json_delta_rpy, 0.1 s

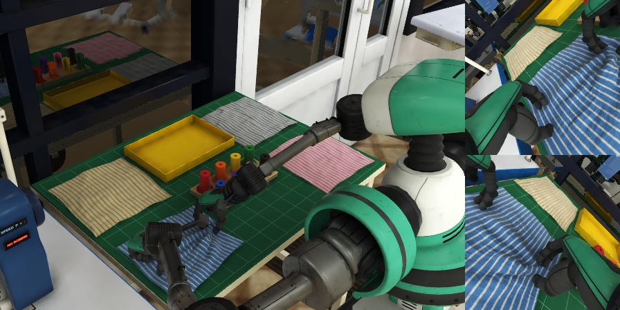R 501 157 815, -1 2 -100, 98 22 0, 22, tips 15 30 124, 23 67 125, 7 67 125, -10 40 65, -21 39 59. L 489 343 816, 0 -4 -100, -98 18 -1, 35, tips 15 -22 124, 24 -72 126, 6 -72 125, -10 -40 66, -21 -39 60. Base. Camera -272 853 1764, 58 -58 -57, -68 -73 4

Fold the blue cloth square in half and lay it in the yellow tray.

{"right": {"grip": 0.28}, "left": {"grip": 0.37}}
